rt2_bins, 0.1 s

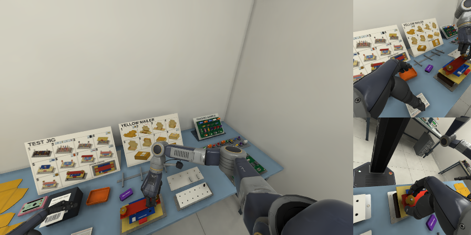R 409 -35 100, 1 0 -100, -77 64 0, 33, tips 15 23 125, 24 70 126, 6 71 125, -10 41 66, -21 39 60. L 412 303 147, 0 -56 -83, -94 29 -19, 96, tips 15 12 123, 21 -106 124, 4 -106 125, -13 -107 122, -28 -104 102. Base. Camera 118 -30 714, 80 -30 -53, -35 -94 0

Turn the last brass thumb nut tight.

0 128 129 128 128 128 165 167 128 128 128 128 128 128 128 128 128 128 128 128 128 128 128 128 128 128 128 128 128 0 128 128 128 128 128 128 128 128 128 128 128 128 128 128 128 128 128 128
